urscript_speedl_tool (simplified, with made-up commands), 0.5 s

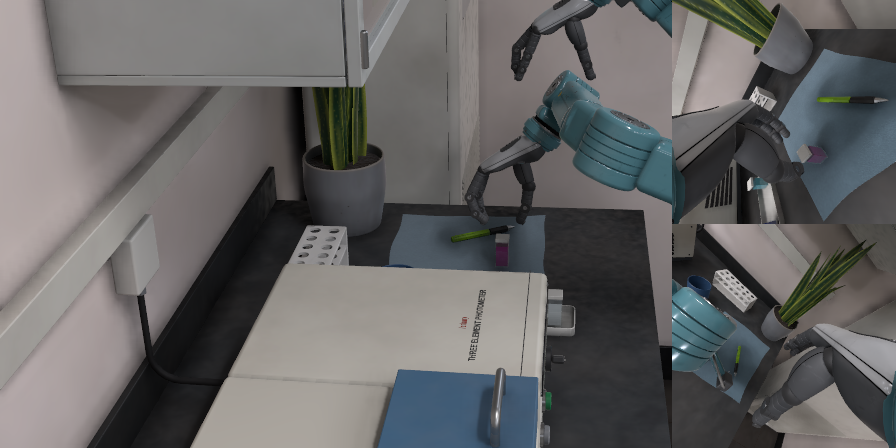R 332 588 1806, 0 100 0, -98 0 20, 96, tips 15 -12 123, 21 106 124, 4 106 125. L 228 783 1671, -5 97 -25, 98 0 -20, 44, tips 15 -17 124, 21 -76 125, 4 -77 125. Camera 872, -2 42 91, 100 6 0

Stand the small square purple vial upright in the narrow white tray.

right: speedl(in_tool([0.000, 0.000, 0.000, 0.00, 0.00, 0.00]), a=5)
right: rq_move(0)
right: set_thumb([0.000, 0.000, 0.000])
right: set_index([0.000, 0.000, 0.000])
right: set_middle([0.000, 0.000, 0.000])
left: speedl(in_tool([0.018, -0.002, 0.075, 0.01, -0.01, -0.02]), a=5)
left: rq_move(137)
left: set_thumb([0.000, 0.000, 0.000])
left: set_index([0.000, 0.000, 0.000])
left: set_middle([0.000, 0.000, 0.000])
